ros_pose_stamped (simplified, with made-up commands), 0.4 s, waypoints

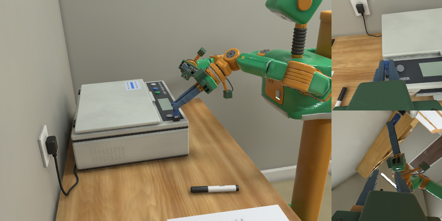R 453 5 258, 20 95 22, -80 29 -53, 36. L 540 125 189, 82 1 -57, 0 -100 -1, 8. Camera 734 1009 571, -16 -90 -40, -98 20 -4
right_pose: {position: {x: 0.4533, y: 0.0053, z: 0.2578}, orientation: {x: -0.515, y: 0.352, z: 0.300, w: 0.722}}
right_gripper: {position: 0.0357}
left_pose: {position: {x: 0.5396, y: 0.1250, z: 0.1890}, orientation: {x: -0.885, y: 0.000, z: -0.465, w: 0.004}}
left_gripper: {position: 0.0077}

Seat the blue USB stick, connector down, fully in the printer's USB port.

right_pose: {position: {x: 0.4527, y: 0.0052, z: 0.2582}, orientation: {x: -0.516, y: 0.352, z: 0.299, w: 0.722}}
left_pose: {position: {x: 0.5391, y: 0.1249, z: 0.1855}, orientation: {x: -0.885, y: 0.001, z: -0.465, w: 0.004}}
left_gripper: {position: 0.0000}
